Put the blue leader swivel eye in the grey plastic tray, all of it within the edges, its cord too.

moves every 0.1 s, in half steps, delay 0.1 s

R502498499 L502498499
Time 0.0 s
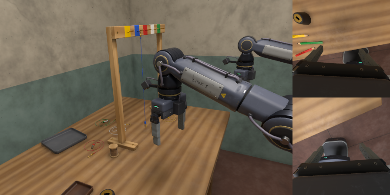C520 R608578464500600500570500571110e675538427 L518578385500600500570500571110e576546339

R502496499 L502496499
R502490499e498492501 L502490499e499492503
R502482499e500482500 L502482499e500482500
R502472499e500472500 L504472499e500472500
R502466499e498466501 L502464499e498466501
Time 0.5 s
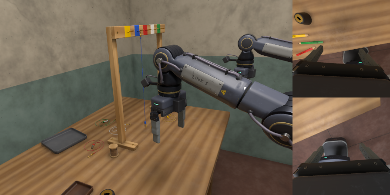C520 R608575464500600500570500571110e675535427 L518575385500600500570500571110e576542339

R502458499e498458501 L502456499e499460503
R501450497e498456501 L502450499e498458505
R501442497e494458502 L504444499e496460508
R502446499e494458502 L502444499e496460508
R502452499e498456501 L502450499e497456503
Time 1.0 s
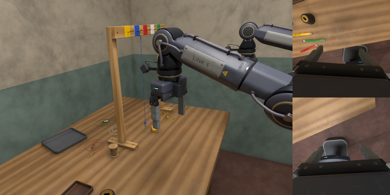C520 R608562464500600500570500571110e674524427 L518562385500600500570500571110e576532340

R504456499e500456500 L502456499e498456501
R502454499e498456501 L502456499e498456501
R502454499e498456501 L502452499e499456503
R502454499e498456501 L502452499e499456503
R502452499e498456501 L504452499e499456503
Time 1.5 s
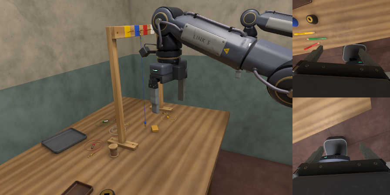C520 R608550464500600500570500571110e674512427 L518550385500600500570500571110e575520340

R502454499e498456501 L504454499e501456502
R502454499e498456501 L502454499e499456503
R504456499e498456501 L502456499e498456501
R502452499e498456501 L501454497e499456503
R502454499e498456501 L501454497e500456500
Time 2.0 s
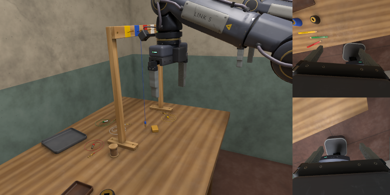C520 R608539464500600500570500571110e674500427 L518539385500600500570500571110e576508340

R502456499e498456501 L502454499e499458503
R502454499e498456501 L502452499e499456503
R503452497e498456501 L504452499e499456503
R504454499e498456501 L504454499e498458501
R502456499e498458501 L504456499e498458501
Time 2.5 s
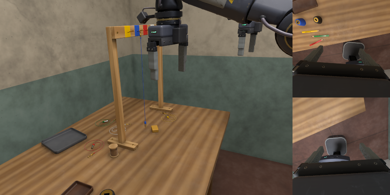C520 R608527464500600500570500571110e674489427 L518527385500600500570500571110e576497340

R502456499e498456501 L502456499e499458503
R502456499e498458501 L502456499e499458503
R502454499e498456501 L502454499e499458503
R502454499e498456501 L502452499e499456503
R504454499e498454501 L502452499e499456503
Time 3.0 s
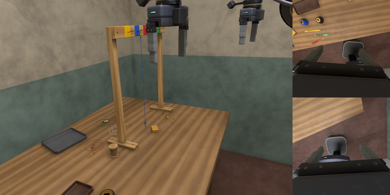C520 R608516465500600500570500571110e674477427 L518516385500600500570500571110e576485340

R504454499e498456501 L504454499e498456501
R501458497e498456501 L504460499e499456498
R501466497e501456502 L503466497e501454496
R502476499e503466501 L501474497e501466497
R504484499e501482502 L502482499e500482500
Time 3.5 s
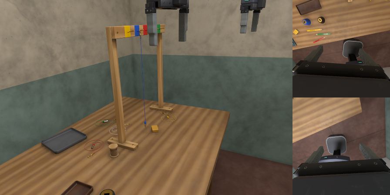C520 R608507464500600500570500571110e675466427 L518506385500600500570500571110e576474339

hold
hold
hold
L507498502501498504500
L512498504502496506491
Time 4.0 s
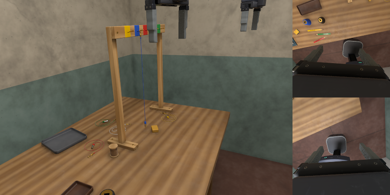C520 R608506464500600500570500571110e675466427 L518506385499600500570500571110e576473339

L520496508504494511500
L524496515507490519481
L532496521508486525500
L541496526512484530477
L545496527514482533500
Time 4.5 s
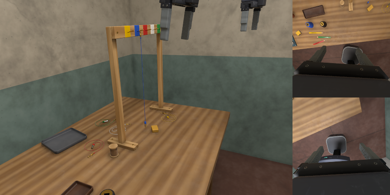C520 R608506464500600500570500571110e675466427 L524506390482598505562507578080e586466330

L546496529514482533490
R502498499 L544494529514482533500
L544494529514482533489
L545494527513482531500
L547494526513482531490
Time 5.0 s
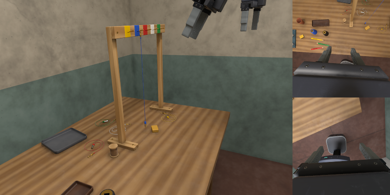C520 R608506464500600500570500571110e675466427 L535505397452587511545514588059e596462320

L545492527514482533500
L546492529514480533489
L547492526514480533500
L547492526514480533492
L546492524514482533500
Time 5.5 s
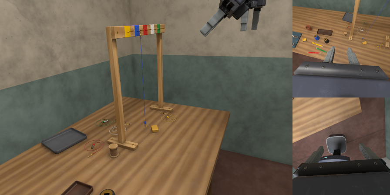C520 R608506464500600500570500571110e675466427 L547503405427568510525513596030e599461321

L546492524512482534500
L548492524512480534500
L549492525514480533500
L548492524513482531500
L546492522513482531500
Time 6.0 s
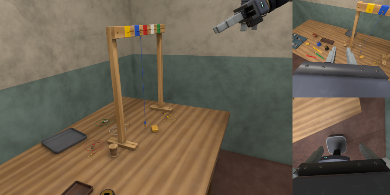C520 R608506464500600500570500571110e675466427 L559501411410543502506507600030e603461334

L540492518510484528500
L534494514508488523500
L522494507505492515500
L513496502503494509500
L506498500
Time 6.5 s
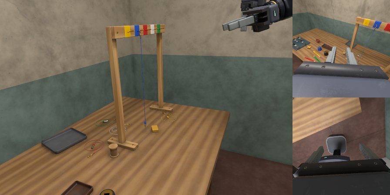C520 R608506464500600500570500571110e675466427 L566500415404526495495500600030e607461345

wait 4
L501498497
L502498495
hold
hold
hold
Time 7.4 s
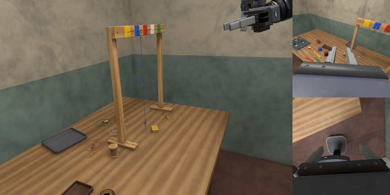C520 R608506464500600500570500571110e675466427 L567500415404526495495500600030e607461345

L499498498
B503504496
B508511489
B514520481
B519529474
B524536468
